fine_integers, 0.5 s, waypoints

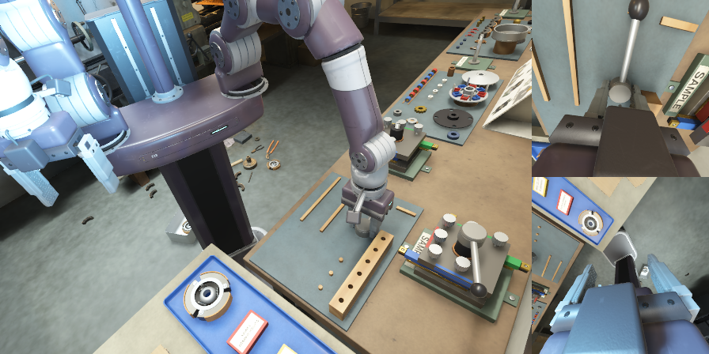R 330 -208 330, 0 0 -100, -34 -94 0, 94. L 463 268 28, -1 0 -100, 93 37 -1, 40. Base. Camera 790 -48 613, -71 23 -67, 45 88 -16
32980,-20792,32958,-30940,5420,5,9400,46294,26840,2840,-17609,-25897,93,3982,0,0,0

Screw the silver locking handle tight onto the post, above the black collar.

32985,-20806,32954,-30938,5420,17,9400,44853,29070,8130,-17614,-25900,89,2950,9,-5,0
